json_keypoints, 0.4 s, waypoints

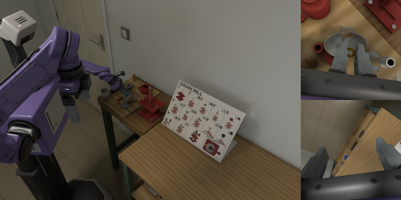R 354 -233 601, 0 0 -100, 0 100 0, 94. L 356 473 81, 62 6 -78, 2 -100 -6, 19. Base. Camera 606 -742 1085, -6 75 -66, 100 7 -1
{"right": {"points": [353.6, -232.8, 720.9, 354.0, -289.8, 600.9, 353.7, -175.8, 600.9]}, "left": {"points": [281.6, 465.3, 175.0, 356.4, 453.4, 80.0, 355.8, 491.8, 82.5]}, "base": [0.0, 0.0, 0.000]}

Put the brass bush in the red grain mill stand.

{"right": {"points": [353.6, -233.3, 720.9, 354.1, -290.1, 600.8, 353.7, -176.1, 601.0]}, "left": {"points": [369.8, 408.0, 306.7, 437.1, 396.0, 206.9, 437.1, 426.0, 207.8]}, "base": [-0.2, 0.0, 0.000]}
